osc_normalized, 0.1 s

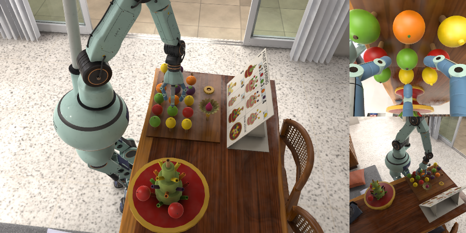R 296 -53 892, -15 -36 -92, 63 -75 19, 64, tips 0 -40 146, 35 20 147, -34 20 146. Base. Camera -29 -1016 1997, 21 60 -77, 95 -32 1

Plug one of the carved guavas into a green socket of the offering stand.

[-0.008, -0.016, -0.050, 0.000, 0.000, 0.000, 0.10, 0.000, 0.000, 0.000, 0.000, 0.000, 0.000, 0.000, 0.000, 0.000, 0.000, 0.000, 0.000]
